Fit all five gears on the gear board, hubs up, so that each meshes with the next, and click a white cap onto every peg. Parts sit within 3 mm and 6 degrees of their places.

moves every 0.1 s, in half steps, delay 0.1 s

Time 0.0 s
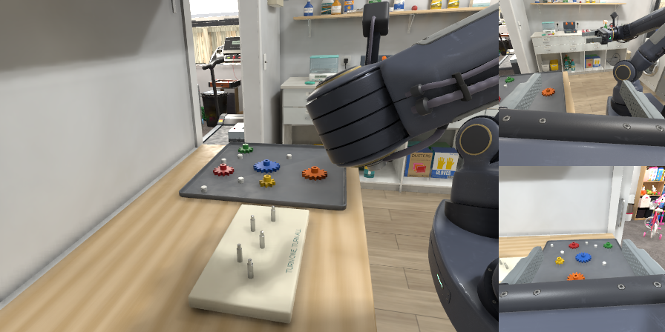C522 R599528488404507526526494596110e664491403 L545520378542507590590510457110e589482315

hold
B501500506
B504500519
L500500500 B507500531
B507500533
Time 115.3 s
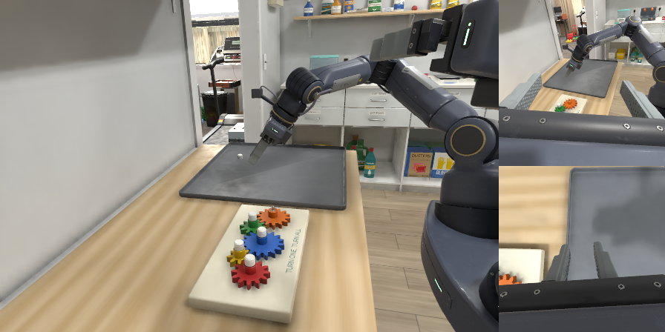C522 R496577467444582509516500599032e592523506 L544507346484513598597520513110e625482317

R497504617502524500500e530508516
R495502618500524500500e524510515
R497504615500522502500e518512514
R499506617502522502500e517512512
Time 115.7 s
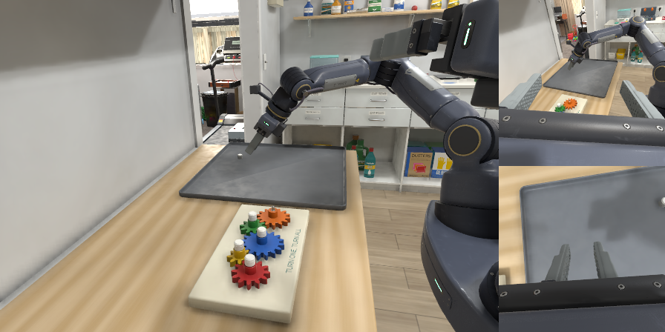C522 R494578491446582518532500595032e598525509 L544507346484513598597520513110e625483317

R499504617502524500500e511514509
R497504615500524500500e503518508
R497504613500522502500e499522510
R496508612502522502500
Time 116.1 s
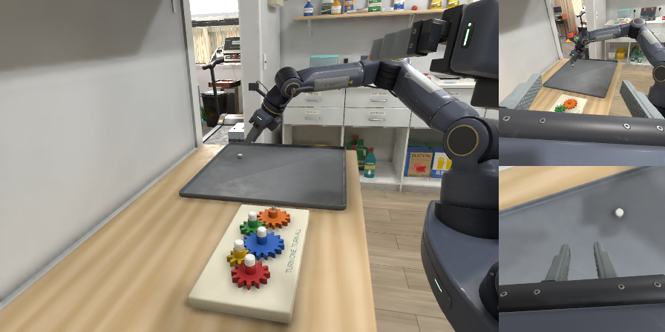C522 R493580515449582527547500588032e600528512 L544507346484513598597520513110e625483317

R490528606502520500500
R482546588502516500500
R481554556
R482550530
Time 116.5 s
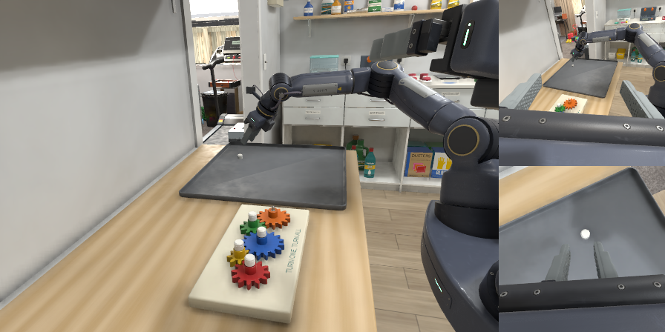C522 R490587536453581534558500581032e597534513 L544507346484513598597520513110e625482317

R489530509
hold
hold
hold
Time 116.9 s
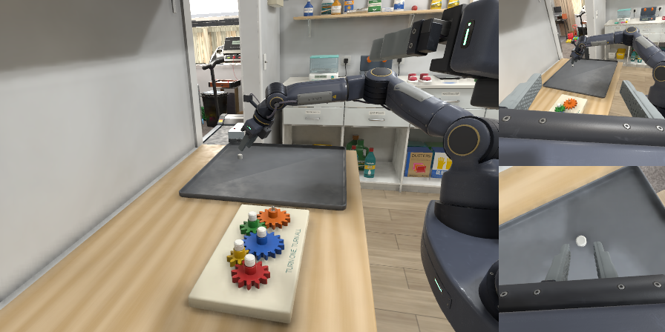C522 R488592538453581534558500581032e594539513 L544507346484513598597520513110e625482317

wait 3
R501496496
R501496496500502500500
hold
hold
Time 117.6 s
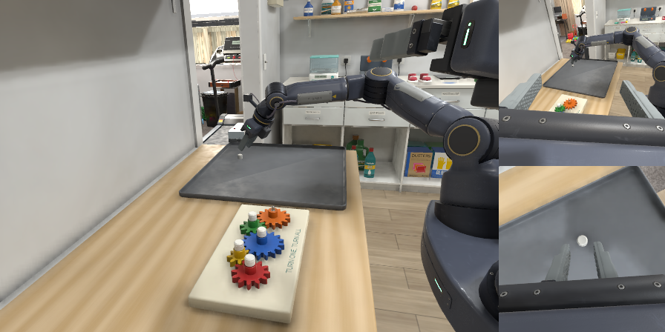C522 R488592538453581535559500581032e594539513 L544507346484513598597520513110e625482317

hold
R497512506
R491524511
R484534512
R482532512
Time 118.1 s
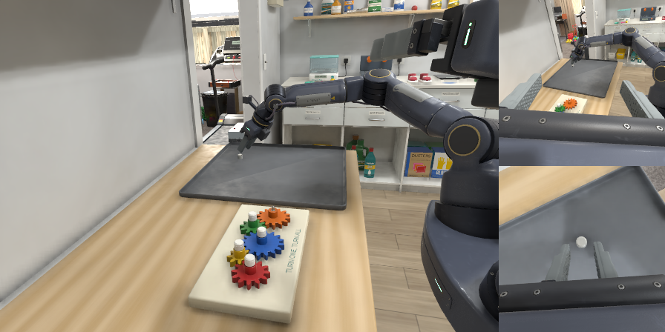C522 R487594539453581535559500581032e593540513 L544507346484513598597520513110e625482317

R485528510
R489520509
R493510505
hold
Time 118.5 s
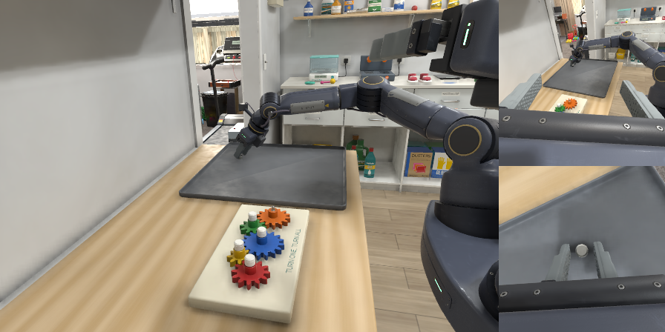C522 R483601542453581535559500581032e588546512 L544507346484513598597520513110e625482317

hold
R502498498
R502498498500500500468
hold
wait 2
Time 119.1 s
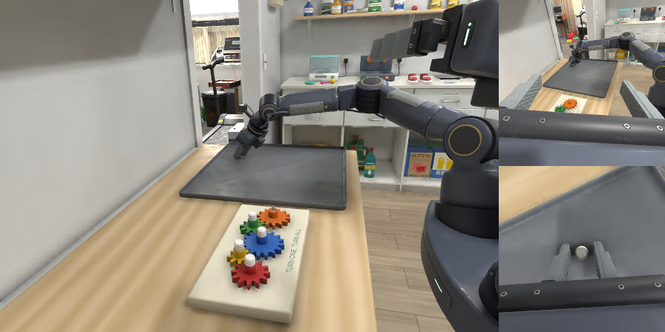C522 R483601542453581534559500581032e588546512 L544507346484513598597520513110e625482317

hold
hold
hold
hold
R502470496
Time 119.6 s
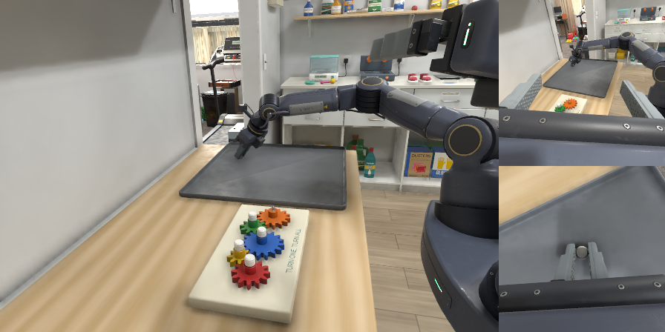C522 R483601541453581534559500581016e588546512 L544507346484513598597520513110e625482317

R503440490
R508412473500496502500
R510408455500492500500e519452494
R517422428500488500500e527454497
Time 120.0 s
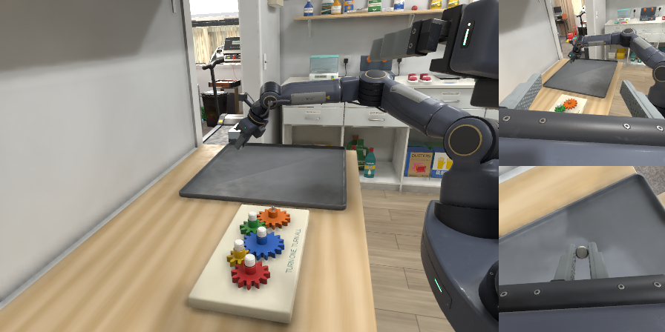C522 R484589538452581534558500582016e590540512 L544507346484513598597520513110e625482317

R521450404500482500500e530462500
R524476390500478500500e532470502
R525490384500476500500
R525498382498476500500
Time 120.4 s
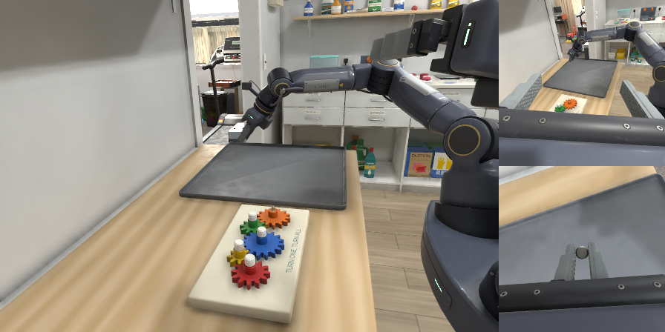C522 R488580519448581528547500588016e596531512 L544507346484513598597520513110e625482317

R526500380498476500500
R526498380498474500500
R527498385500476498500e502488496
R528498381500476498500
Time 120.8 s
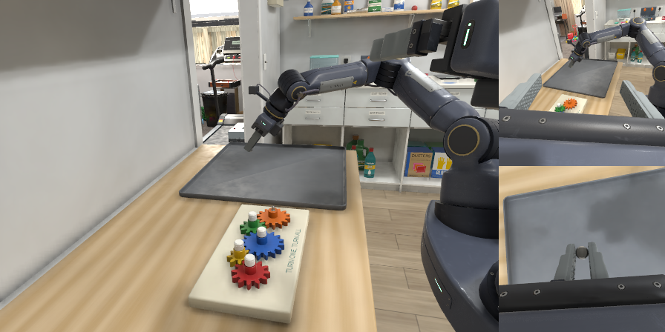C522 R493579495444581518531500595016e600526511 L544507346484513598597520513110e625482317

R526500380500476500500
R528500381498474500500
R528498381498474500500e483492488
R527496385500476500500e476496487
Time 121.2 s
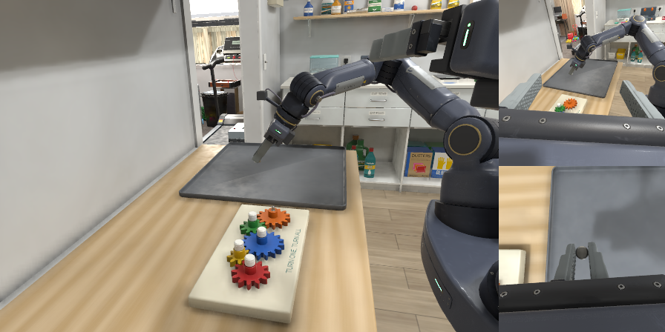C522 R499580471442581508514500599016e598523509 L544507346484513598597520513110e625482317

R527498383500476500500
R527498383500476500500
R527498387498476500500
R527502387498478500500e453500474
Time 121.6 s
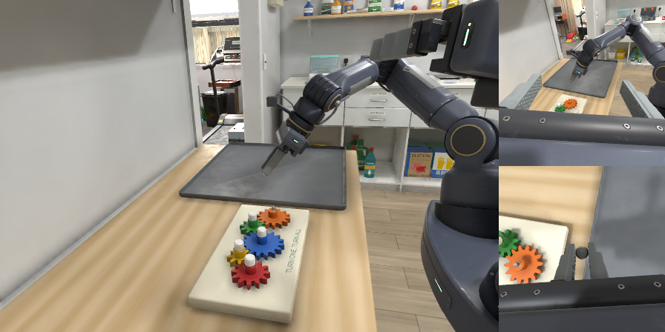C522 R504579447441581499497500600016e592522505 L544507346484513598597520513110e625482317

R526508392500482500500e447504471
R522514408500488500500e448504469
R519516430500494500500e457502472
R514514451
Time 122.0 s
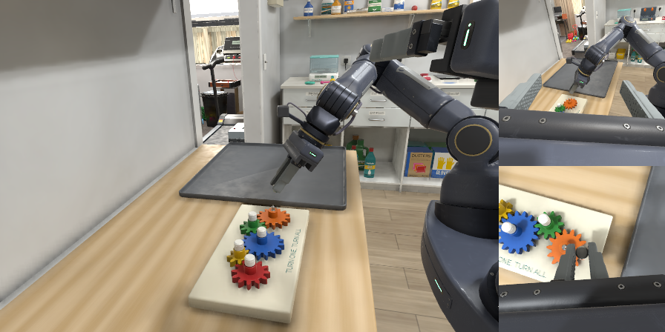C522 R509582426442581492486500599016e582522499 L544507346484513598597520513110e625482317

R510510469500498500500
R506504485
hold
hold
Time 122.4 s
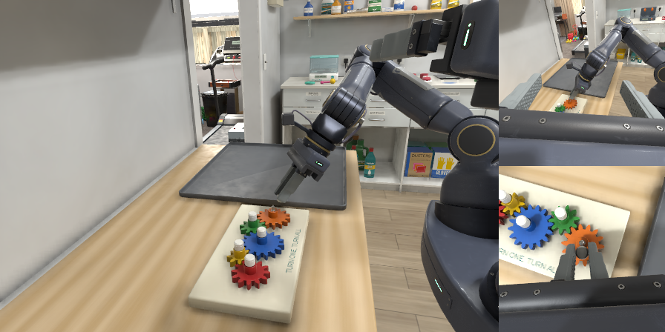C522 R510584421442581491485500599016e577522495 L544507346484513598597520513110e625482317

hold
hold
hold
R502498502
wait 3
R488502496
R474508495
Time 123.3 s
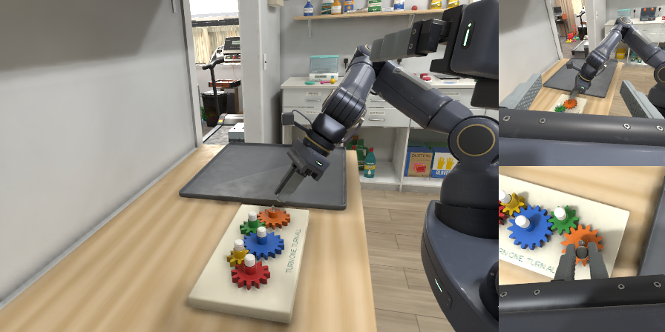C522 R510584421442581491485500599016e577522495 L544507346484513598597520513110e625482317

R474514495
R486518496
R498518498
R502518498
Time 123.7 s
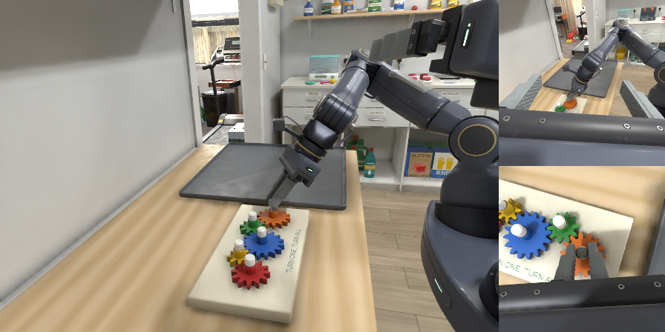C522 R506587420442581491485500599016e574525494 L544507346484513598597520513110e625482317

R502518500
R502516500
R502516500
hold
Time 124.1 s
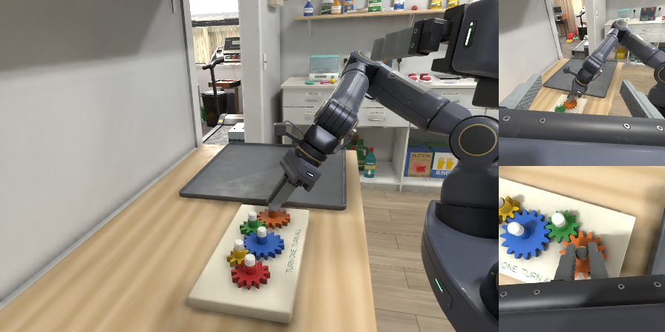C522 R506589420441580491485500599016e573525494 L545507346484513598597520513110e625482317

hold
R502506500
R502498500
R502496500
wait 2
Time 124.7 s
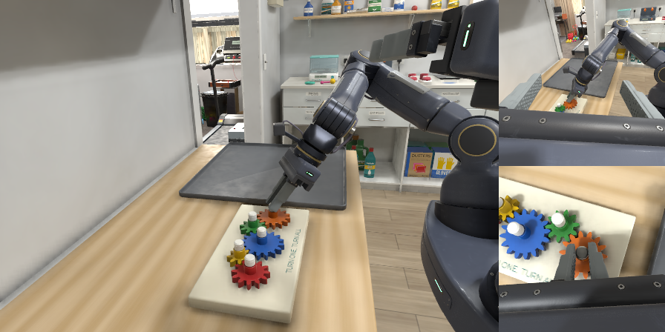C522 R506589420442581491485500599016e573525494 L544507346484513598597520513110e625483317

hold
R502494500500500500515
hold
hold
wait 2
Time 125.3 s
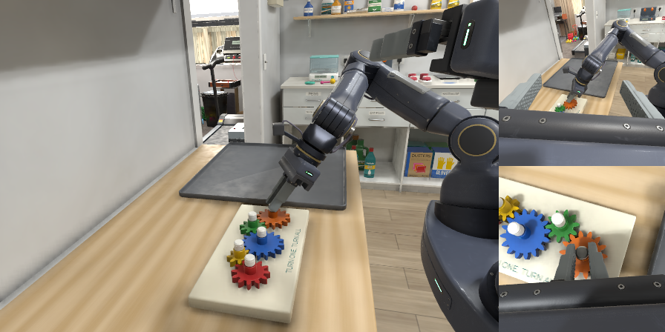C522 R506589420442581491485500599016e574525494 L544507346484513598597520513110e625482317

R504500501
Re498508502
hold
hold
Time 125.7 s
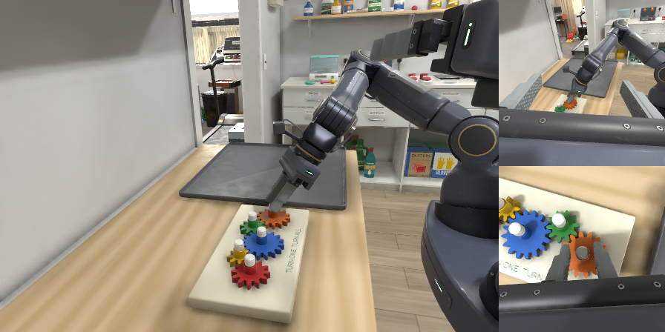C522 R506588420442581491485500599031e574525494 L544507346484513598597520513110e625482317

hold
hold
R514472502
R526442503
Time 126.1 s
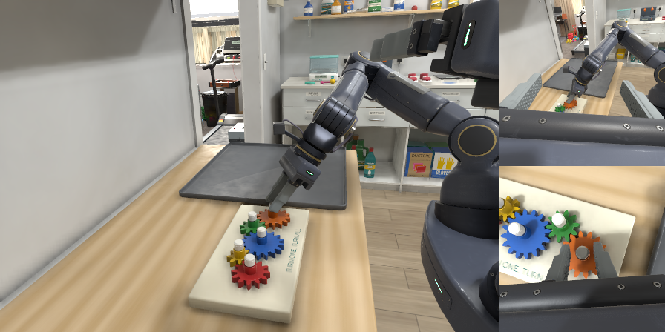C522 R506588420442581491485500599031e573526494 L544507346484513598597520513110e625483317

R542414505e547452508
R550400506e557448509
R555396509e564448506
R555400509e566452505
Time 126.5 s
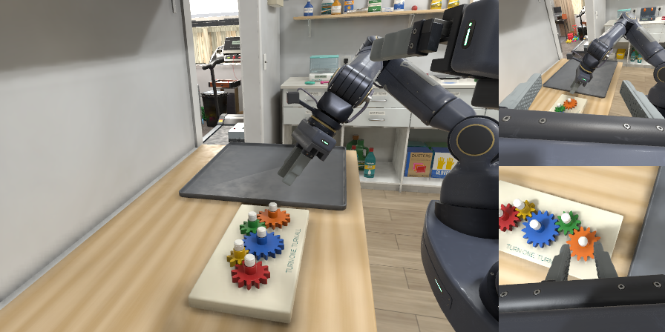C522 R514570421442581491485500599031e582517496 L544507346484513598597520513110e625482317

R548416506e554464503
R536436505
R520464503
R508488501
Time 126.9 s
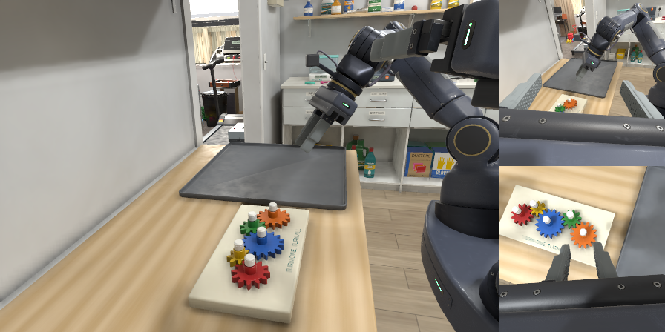C522 R523554423442581491485500599031e595508496 L544507346484513598597520513110e625482317

R502498500
hold
hold
hold
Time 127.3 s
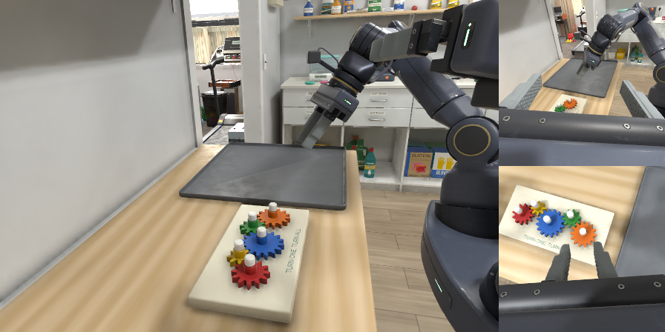C522 R523554423442581491485500599031e595508496 L544507346484513598597520513110e625482317

hold
hold
hold
hold
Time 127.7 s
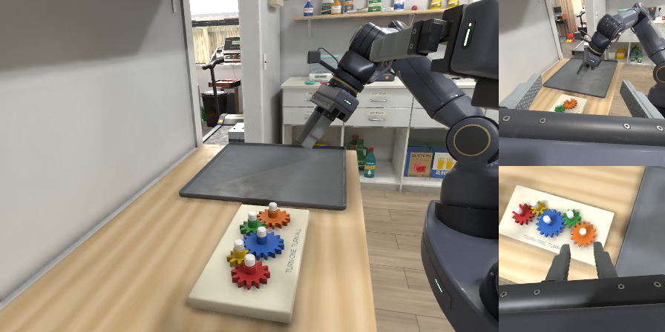C522 R523554423442581491485500599031e595508496 L544507346484513598597520513110e625482317

done
